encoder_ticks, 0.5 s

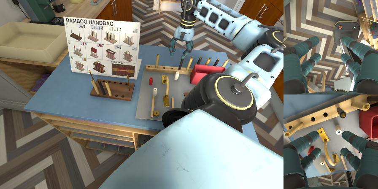R joints 100 108 -92 94 -91 97 -28, 302 -603 171, 0 2 -100, -97 -24 -1, 39, tips 19 -28 131, 19 28 131, -19 28 131, -19 -28 131. L joints 155 67 -119 116 -54 108 -41, 342 279 370, 0 0 -100, 0 -100 0, 40, tips 19 28 131, 19 -28 131, -19 -28 131, -19 28 131. Torso joints 758. Base. Head -51 54. Camera 98 -58 569, 37 -45 -81, -77 -63 0
3182,3275,997,3115,1009,3154,1729,39,19,-28,131,19,28,131,-19,28,131,-19,-28,131,3810,2809,700,3371,1428,3281,1583,40,19,28,131,19,-28,131,-19,-28,131,-19,28,131,758,0,0,2048,1472,2664

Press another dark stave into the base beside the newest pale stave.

3193,3285,937,3055,988,3102,1785,40,19,-28,131,19,28,131,-19,28,131,-19,-28,131,3810,2809,699,3372,1428,3281,1584,40,19,28,131,19,-28,132,-19,-28,132,-19,28,132,758,0,0,2048,1473,2664
